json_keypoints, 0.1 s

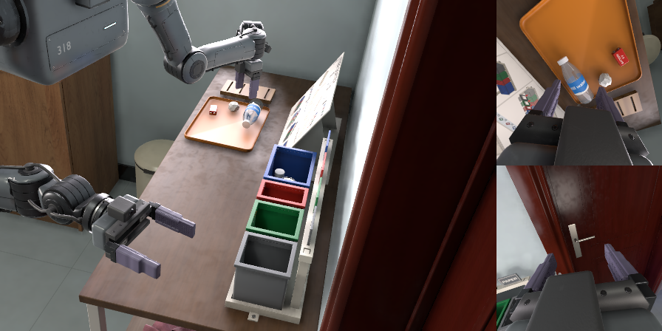R 438 -246 1168, 100 0 -4, 0 -100 0, 94. L 108 732 914, 0 0 -100, -88 47 0, 69. Base. Camera 775 -765 1797, -31 74 -59, 89 44 9
{"right": {"points": [318.2, -246.4, 1172.9, 437.9, -189.0, 1168.5, 438.3, -303.0, 1168.1]}, "left": {"points": [107.4, 732.4, 1034.0, 68.1, 752.9, 913.8, 147.2, 711.0, 914.1]}, "base": [0.0, 0.0, 0.000]}

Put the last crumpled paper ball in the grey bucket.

{"right": {"points": [318.1, -246.5, 1172.8, 437.9, -189.3, 1168.5, 438.2, -303.3, 1168.1]}, "left": {"points": [64.5, 765.2, 1015.0, 24.6, 786.4, 895.1, 103.6, 744.4, 894.8]}, "base": [-0.1, -0.3, 0.000]}
